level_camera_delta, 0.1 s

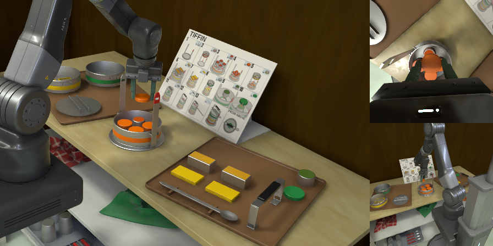R -72 653 1448, 0 99 17, 100 0 0, 49. Base. Camera 1552, 5 46 89, 100 -10 0

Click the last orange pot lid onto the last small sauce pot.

R491499505500500500487 B500500500
